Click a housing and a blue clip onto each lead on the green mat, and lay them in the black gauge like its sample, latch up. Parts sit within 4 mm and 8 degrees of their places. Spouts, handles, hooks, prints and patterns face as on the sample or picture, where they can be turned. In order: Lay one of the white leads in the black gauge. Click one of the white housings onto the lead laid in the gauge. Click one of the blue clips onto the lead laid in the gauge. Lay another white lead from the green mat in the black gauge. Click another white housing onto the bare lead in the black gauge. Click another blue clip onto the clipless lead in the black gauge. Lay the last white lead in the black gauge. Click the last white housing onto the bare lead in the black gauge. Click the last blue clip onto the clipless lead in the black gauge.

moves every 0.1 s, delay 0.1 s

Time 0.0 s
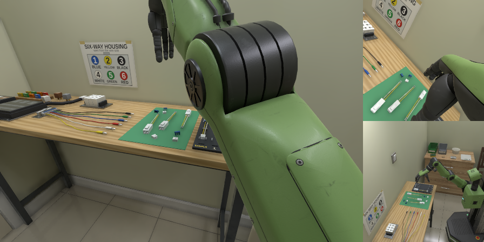C525 R487502365500600500495500600096t515488623i521606624m504606625r487607622e515504294 E497525

hold
R500499500
R500496500e500497500
R500493500e500493500
R500490500e500489500
R500487500e500486500
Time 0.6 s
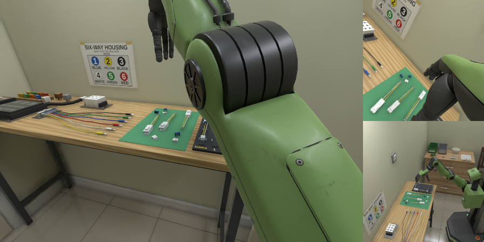C525 R487502364500600500495500600096t515488623i521606624m504606625r487607622e515504294 E497525

R500483500e500483500
R500480500e500480500
R500477500e500478499
R500474500e500475498
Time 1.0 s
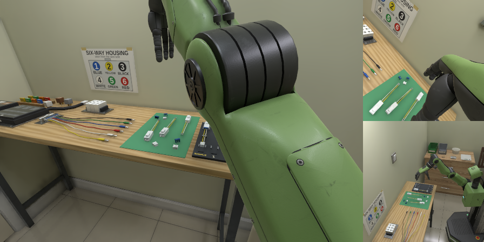C525 R487502364500600500495500600096t515488623i521606624m504606625r487607622e515503294 E497525

R499472501e500474496
R499473501e500475498
R499476501e500477499
R500477501e500477500
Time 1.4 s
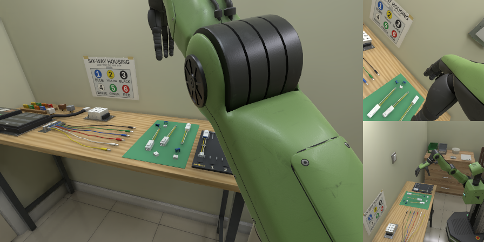C525 R487501364500600501495499600096t515488623i521606624m504606625r487607622e515502293 E497525

R500475501e500477499
R500475501e500477499
R499476501e500477500
R499477501e500478500
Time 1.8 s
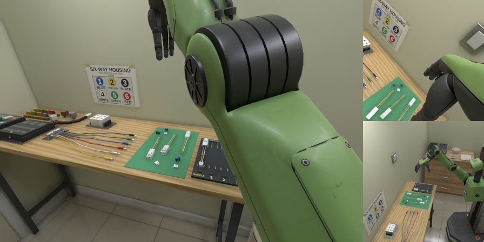C525 R487501364500600501495499600096t515488623i521606624m504606625r487607622e515502293 E497525

R499477501e500477500
R499476501e500477499
R500475501e500477499
R500475501e500477499
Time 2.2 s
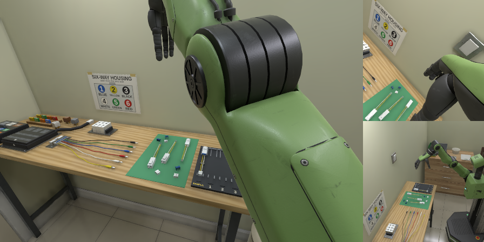C525 R487501364500600501495499600096t515488623i521606624m504606625r487607622e515502293 E497525

R500475501e500477499
R499475501e500477499
R499476501e500477500
R499476501e500478500
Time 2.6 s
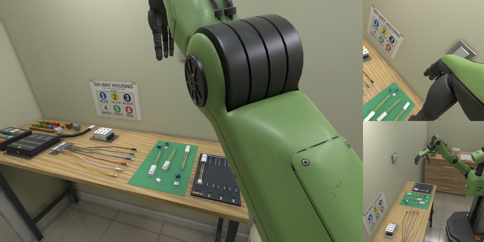C525 R487501364500600501495499600096t515488623i521606624m504606625r487607622e515502293 E497525

R499476501e500477500
R500475501e500477499
R500475500e500477499
R500475501e500477499
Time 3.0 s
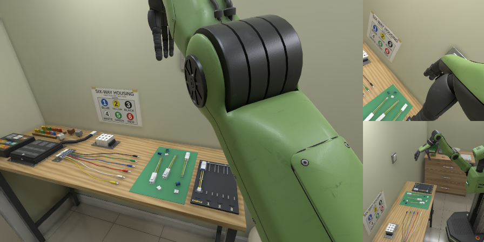C525 R487501364500600501495499600096t515488623i521606624m504606625r487607622e515502293 E497525

R499476501e500477500
R499476501e500477500
R499475501e500477499
R499476501e500477500
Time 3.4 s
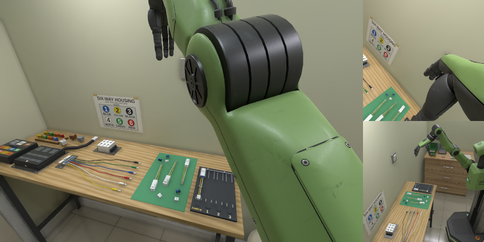C525 R487501364500600501495499600096t515488623i521606624m504606625r487607622e515502293 E497525

R500476501e500477500
R500476501e500478500
R500476501e500477500
R499476501e500477500
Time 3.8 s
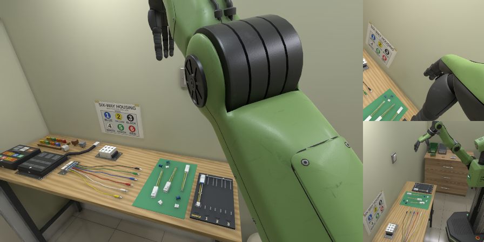C525 R487501364500600501495499600096t515488623i521606624m504606625r487607622e515503293 E497525

R499476501e500477499
R499476501e500477499
R499476500e500477500
R500477500e500478501
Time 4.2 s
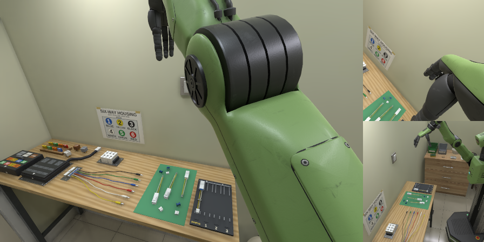C525 R487501364500600501495499600096t515488623i521606624m504606625r487607622e515502293 E497525

R500481501e500480503
R500484501e500484503
R500488501e500488501
R500491500e500492500
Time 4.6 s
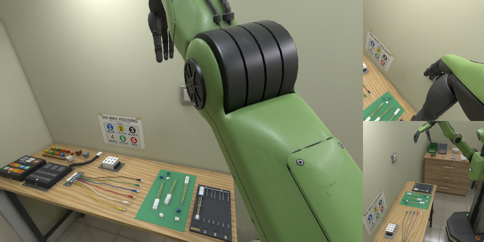C525 R487502365500600500495500600096t515488623i521606624m504606625r487607622e515504294 E497525

R500494499e500495500
hold
hold
hold
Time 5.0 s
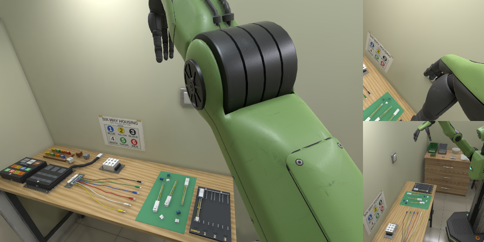C525 R487502365500600500495500600096t515488623i521606624m504606625r487607622e515504294 E497525

R500496500e500497500
R500489500e500490500
R500481500e500481499
R500475500e500475498
R500471500e500473496
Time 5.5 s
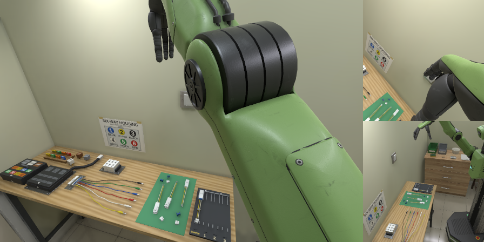C525 R487502364500600500495500600096t515488623i521606624m504606625r487607622e515503294 E497525

R499471500e500474497
R499474500e500476498
R499478501e500478500
R500484502e500482504
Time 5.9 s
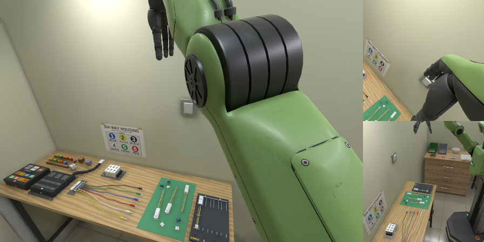C525 R487501364500600501495499600096t515488623i521606624m504606625r487607622e515502293 E497525

R500492501
hold
hold
hold
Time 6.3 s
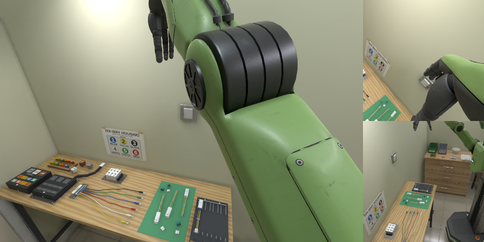C525 R487502365500600500495500600096t515488623i521606624m504606625r487607622e515504294 E497525

hold
B500500502
B500500508
B500500518
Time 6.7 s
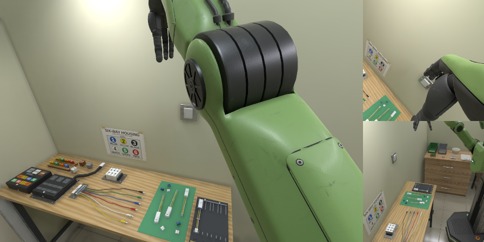C525 R487502364500600500495500600096t515488623i521606624m504606625r487607622e514504294 E497525

B500500530
R497500500 B500500540
B500500549
B500500556
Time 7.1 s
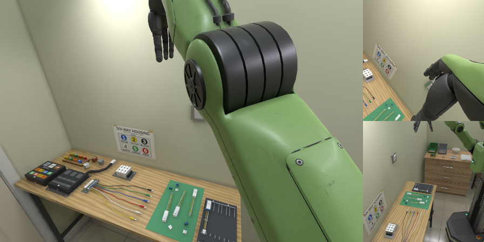C525 R486502364500600500495500600096t515488623i521606624m504606625r487607622e513504294 E497525

B500500563
B500500570
R499500500 B500500575
R498500500 B500500578
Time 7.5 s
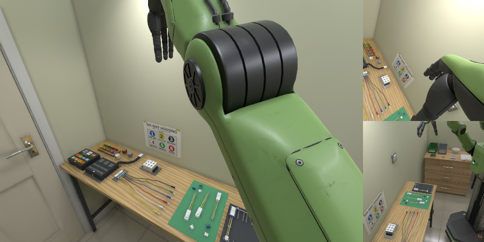C525 R486502364500600500495500600096t515488623i521606624m504606625r487607622e512504294 E497525

B500500581
B500500582
R500499499 B500500582
B500500580
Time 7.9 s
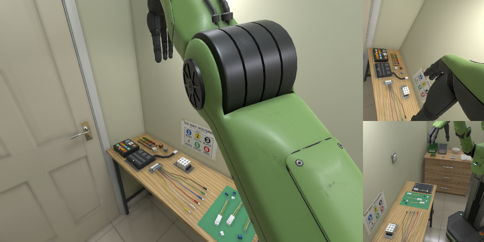C525 R486502364500600500495500600096t515488623i521606624m504606625r487607622e512504294 E497525

B500500577
B500500572
B500500566
B500500559
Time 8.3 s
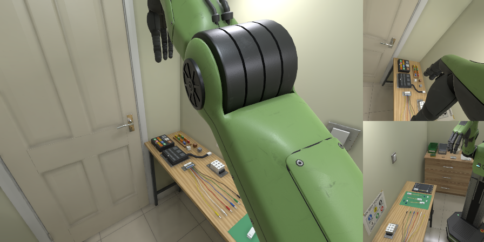C525 R486502364500600500495500600096t515488623i521606624m504606625r487607622e513504294 E497525

B500500551
B500500543
R502500500 B500500534
B500500523
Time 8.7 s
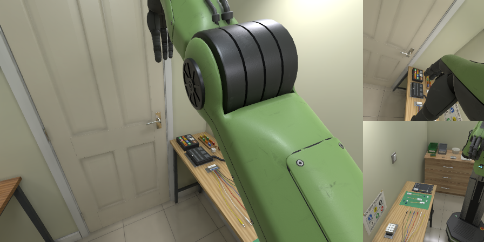C525 R486502364500600500495500600096t515488623i521606624m504606625r487607622e514504294 E497525

B500500512
R502499500
hold
hold
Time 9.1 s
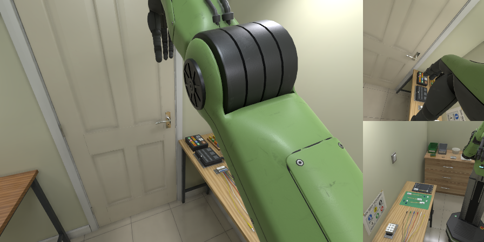C525 R486502364500600500495500600096t515488623i521606624m504606625r487607622e515504294 E497525

hold
hold
R501503505500499500500
R503508509501497501500
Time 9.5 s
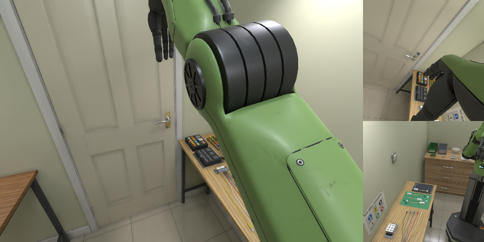C525 R487502365500600500494500600096t515488623i521606624m504606625r487607622e515504295 E497525

R506514514501495502500
R509520518502495502500
R514526520502496503500
R518532519503497503500
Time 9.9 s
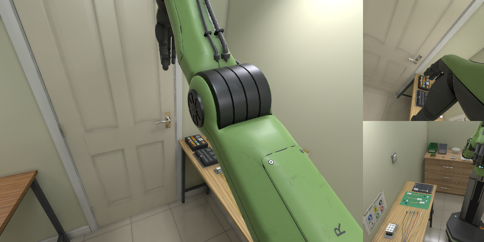C525 R490510372496600503488497599096t515488623i521606624m504606625r487607622e517519306 E497525

R523536517503498504500
R526539515503500504500
R530542513503502503500
R531543511503503503500
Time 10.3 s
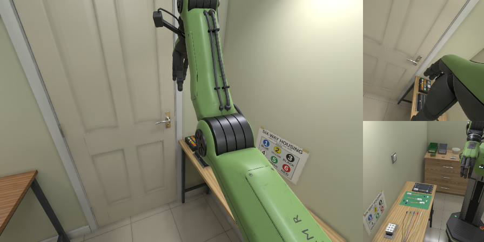C525 R501527379491599508487491599096t515488623i521606624m504606625r487607622e522543316 E497525

R532543508502504502500
R532542506502505502500
R532542503502506502500
R533543501501507502500
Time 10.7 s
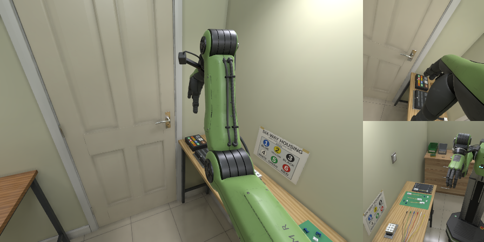C525 R514545382488599512495487599096t515488623i521606624m504606625r487607622e529565319 E497525

R534543500501508501500
R534543499502508500500
R535542497502509500500
R535541495501509500500
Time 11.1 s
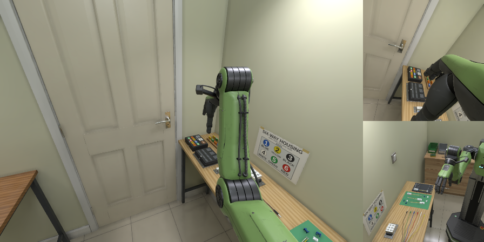C525 R529564381488598516507484598096t515488623i521606624m504606625r487607622e538584316 E497525

R535540493501509499500
R535540491502509498500
R536540490502510498500
R537539489502510498500
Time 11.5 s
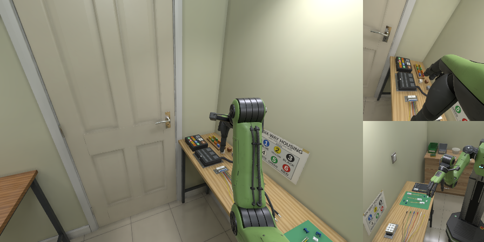C525 R544581378493598521521481596096t515488623i521606624m504606625r487607622e548601309 E497525

R537537488502510497500
R537536486503509496500
R537535485503509496500
R538534484503509495500
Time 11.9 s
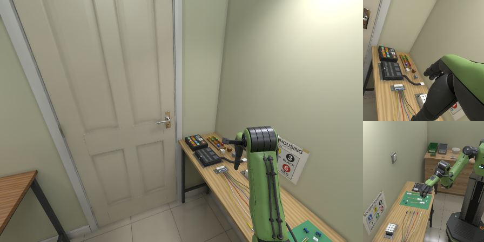C525 R560596373501597525533476591096t515488623i521606624m504606625r487607622e561615297 E497525

R540533484503509495500
R541533484504508494500
R541532484504507493500
R541530484505506493500
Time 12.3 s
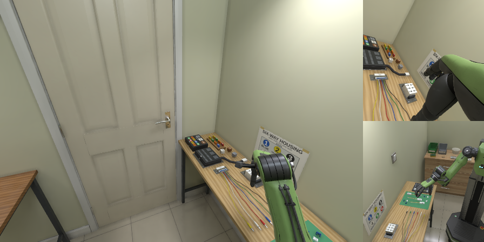C525 R575609367511595529540469586096t515488623i521606624m504606625r487607622e572622284 E497525

R542529484505505493500
R543529484505503492500
R543528484505501492500
R543528485505498492500
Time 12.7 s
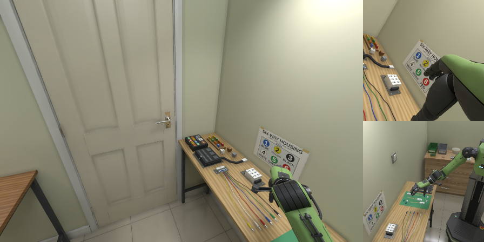C525 R596623360525590536541457580096t515488623i521606624m504606625r487607622e595622259 E497525

R542528486504496493500
R540527487502493494500
R538526487501491495500
R536524487499489496500
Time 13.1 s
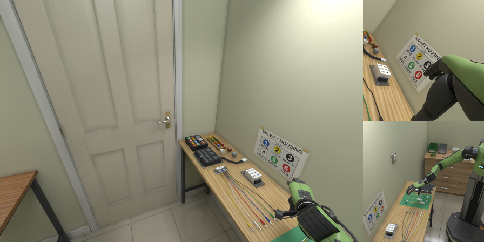C525 R613634354529586542529450582096t515488623i521606624m504606625r487607622e612608242 E497525

R533523486498488498500
R531521485496488499500
R530519484494487500500
R529517483493486500500
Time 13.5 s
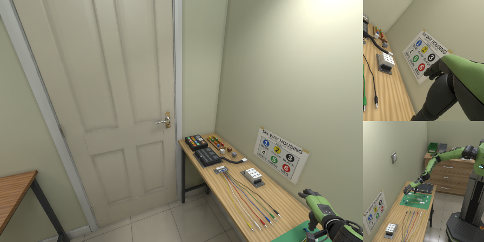C525 R627643348523588542512454588096t515488623i521606624m504606625r487607622e622589237 E497525

R527515481492486501500
R526513480491487501500
R525510478489487502500
R523507477488486502500
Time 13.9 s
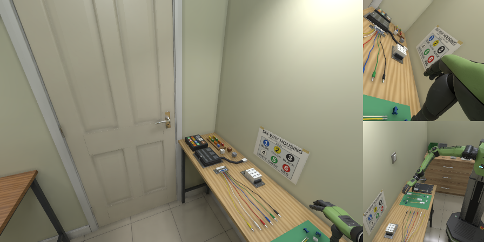C525 R638650339514593534494467594096t515488623i521606624m504606625r487607622e627574239 E497525

R521504477488486502500
R519502476487486502500
R517499476487486503500
R515496477487487503500
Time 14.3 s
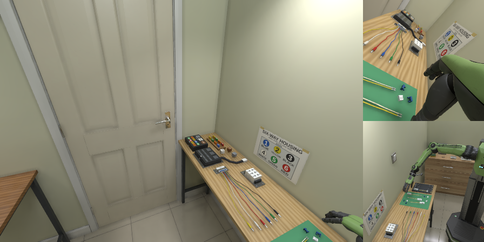C525 R647651328505598518475483595096t515488623i521606624m504606625r487607622e627563246 E497525

R512494479487489502500
R508493482489490502500
R505494486491492502500
R504495490493494502500
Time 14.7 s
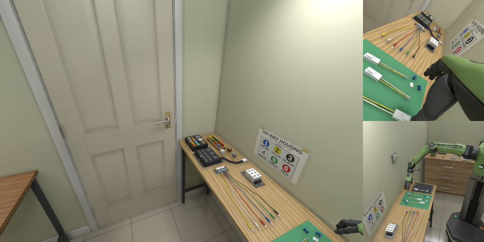C525 R651649320501600503461497592096t515488623i521606624m504606625r487607622e626558253 E497525

R503497495
R501499498
hold
hold
E492503
